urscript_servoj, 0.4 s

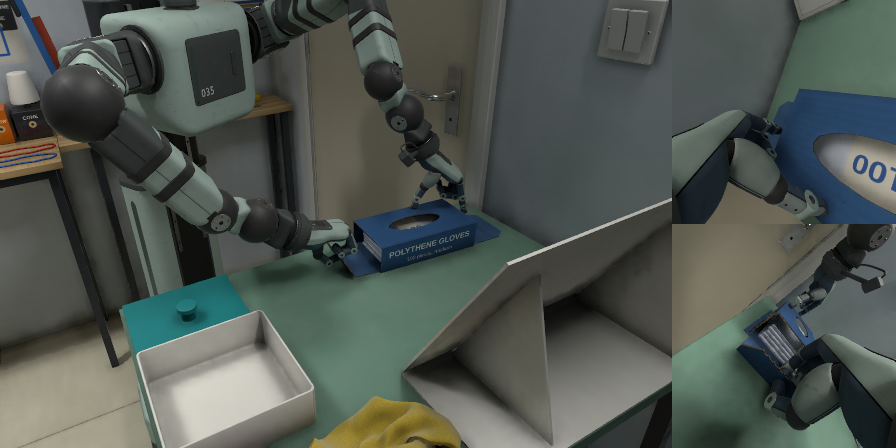R joints 100 41 30 110 -23 6 -96, 468 -85 15, 19 32 -93, 49 79 37, 0, tips 15 29 89, 16 40 91, 5 37 60, -8 34 54. L joints 116 -2 33 86 49 -4 28, 567 118 55, -11 -6 -99, -83 -54 13, 60, tips 14 10 102, 13 -89 104, 5 -37 63, -8 -33 56. Torso joints 713. Base. Camera 894 -732 516, -49 72 -48, 84 55 -4
servoj([1.7411, 0.7107, 0.5244, 1.9177, -0.3989, 0.1093, -1.6818]) # right
rq_move(255) # right
set_thumb([0.015, 0.029, 0.089]) # right
set_index([0.016, 0.040, 0.091]) # right
set_middle([0.005, 0.037, 0.060]) # right
set_ring([-0.008, 0.034, 0.054]) # right
servoj([2.0247, -0.0335, 0.5699, 1.5003, 0.8489, -0.0664, 0.4835]) # left
rq_move(64) # left
set_thumb([0.014, 0.010, 0.102]) # left
set_index([0.013, -0.089, 0.104]) # left
set_middle([0.005, -0.037, 0.063]) # left
set_ring([-0.008, -0.033, 0.056]) # left
set_torso([0.713])
set_base([0.000, 0.000, 0.0000])

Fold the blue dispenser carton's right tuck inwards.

servoj([1.8559, 0.6288, 0.5343, 1.9382, -0.2181, 0.1395, -1.5269]) # right
set_thumb([0.017, 0.045, 0.081]) # right
set_index([0.020, 0.025, 0.078]) # right
set_middle([0.005, 0.037, 0.055]) # right
set_ring([-0.008, 0.034, 0.050]) # right
servoj([2.0160, -0.0407, 0.5657, 1.4978, 0.8526, -0.0541, 0.4921]) # left
rq_move(77) # left
set_thumb([0.016, 0.006, 0.104]) # left
set_base([0.000, 0.000, 0.0003])
